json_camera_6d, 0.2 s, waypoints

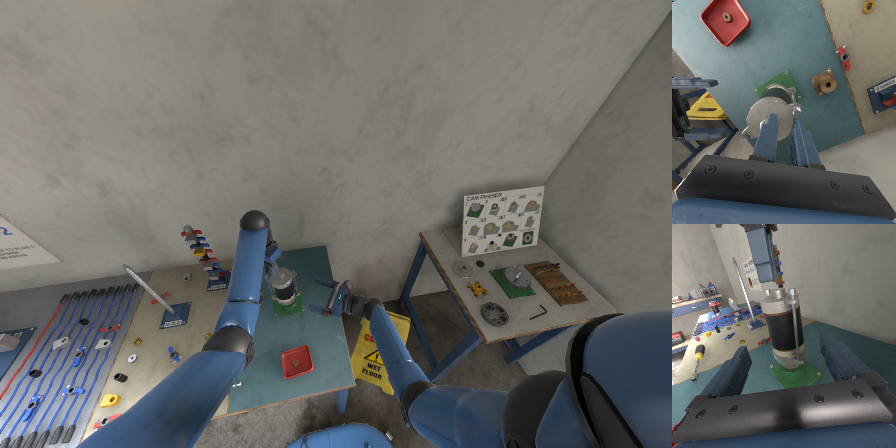R -85 248 861, -94 -17 29, 33 -66 67, 94. L -224 162 824, 2 73 68, -88 -32 36, 21. Base. Camera 939, 0 -71 -70
{"right": {"position": [-0.085, 0.248, 0.861], "rotation": [-0.082, -0.728, -0.680, 0.327, -0.665, 0.672], "gripper": 0.094}, "left": {"position": [-0.224, 0.162, 0.824], "rotation": [-0.482, 0.602, -0.636, -0.876, -0.318, 0.363], "gripper": 0.021}, "base": [0.000, 0.000, 0.000]}

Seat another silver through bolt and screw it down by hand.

{"right": {"position": [-0.085, 0.248, 0.860], "rotation": [-0.082, -0.728, -0.680, 0.327, -0.665, 0.672], "gripper": 0.094}, "left": {"position": [-0.215, 0.160, 0.823], "rotation": [-0.084, 0.677, -0.731, -0.996, -0.048, 0.070], "gripper": 0.021}, "base": [0.000, -0.001, 0.000]}
